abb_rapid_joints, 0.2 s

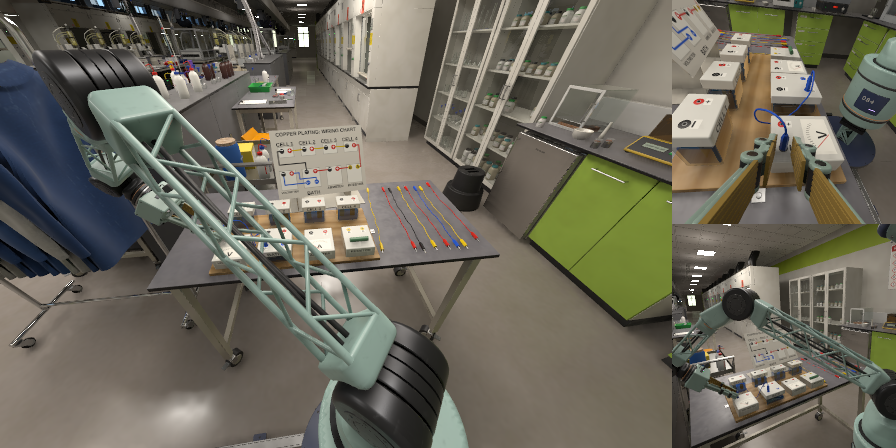R joints -3 54 76 -24 95 157, 758 -100 92, -63 -44 -64, -56 83 -1, 26. Torso joints 25. Base. Camera 31 141 645, 46 -62 -63, -80 -60 0
MoveAbsJ [-2.9,54.1,75.9,-24.0,95.0,156.8], vmax, fine, tool0;
g_MoveTo 25.7;
Set_torso [24.6];
Set_base [0.0,0.0,0.0];

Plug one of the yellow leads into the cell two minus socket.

MoveAbsJ [-3.0,54.1,75.4,-23.9,95.3,156.7], vmax, fine, tool0;
Set_base [0.1,0.1,0.0];
